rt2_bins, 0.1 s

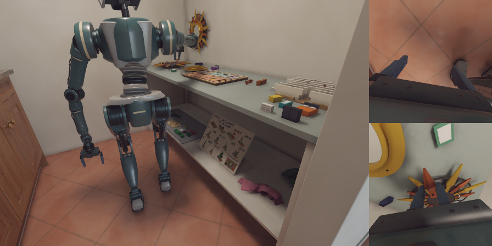R 661 -407 907, 40 2 -92, -3 100 1, 29. L 96 375 295, -1 1 -100, 0 -100 -1, 110. Base. Camera -1075 3 1084, 87 -23 -43, -27 -96 -3

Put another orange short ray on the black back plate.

0 128 128 128 128 128 128 212 128 128 128 128 128 128 0 142 132 128
